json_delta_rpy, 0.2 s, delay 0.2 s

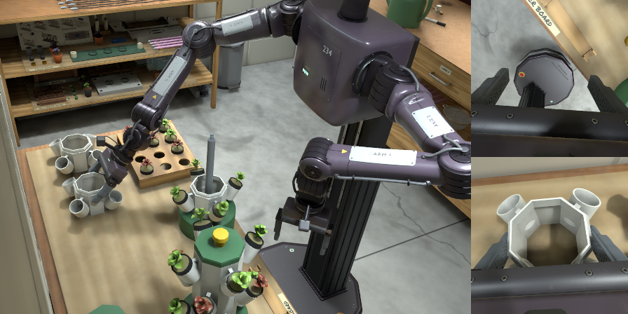R 734 -210 75, 71 0 -71, 0 -100 0, 100. L 324 304 188, 0 0 -100, 69 -72 0, 110. Base. Camera 926 983 1138, -39 -68 -62, -89 44 8

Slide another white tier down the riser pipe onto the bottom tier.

{"right": {"position": {"x": -9.3, "y": 7.4, "z": 35.1}, "rotation": {"roll": 0.0, "pitch": 0.0, "yaw": 3.1}, "grip": 0.82}, "left": {"position": {"x": 0.4, "y": 0.0, "z": -0.2}}}
